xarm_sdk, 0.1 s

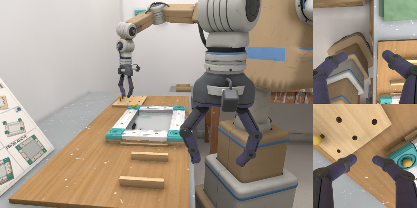R 412 -432 88, 6 4 -100, -44 90 1, 26, tips 0 -22 147, 0 20 147. L 356 348 170, 0 0 -100, 92 -40 0, 58, tips 0 38 146, 0 -37 146. Base. Camera 540 641 374, -24 -92 -30, -96 27 -3
right.set_servo_cartesian([411.6, -432.0, 88.1, 179.6, 4.1, -154.0])
right.set_gripper_position(173)
right.move_thumb(0.0, -21.8, 146.5)
right.move_index(0.0, 20.4, 146.7)
left.set_servo_cartesian([355.7, 348.3, 169.8, 179.8, 0.1, 66.6])
left.set_gripper_position(391)
left.move_thumb(0.0, 37.7, 145.9)
left.move_index(0.0, -36.9, 146.5)
base.move(0.0, 0.0, 0.0)

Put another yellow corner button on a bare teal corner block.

right.set_servo_cartesian([422.6, -479.8, 86.8, 179.8, 6.7, -148.5])
right.set_gripper_position(175)
right.move_thumb(0.0, -21.2, 146.5)
right.move_index(0.0, 20.3, 146.8)
left.set_servo_cartesian([355.8, 348.1, 169.6, 179.8, 0.1, 66.6])
left.set_gripper_position(390)
left.move_thumb(0.0, 37.0, 145.9)
left.move_index(0.0, -36.6, 146.4)
